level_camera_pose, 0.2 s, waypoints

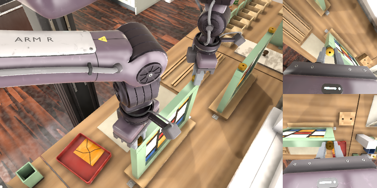R -8 489 250, 0 100 0, -58 0 -81, 24. L 179 489 467, 0 100 0, -1 0 -100, 24. Base. Camera 766, 0 77 63, 100 0 0
R498622312500600500442500419024 L545622367500600500499500400024 B500500500

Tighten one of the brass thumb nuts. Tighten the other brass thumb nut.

R498622312500600500442500419034 L545622367500600500499500400039
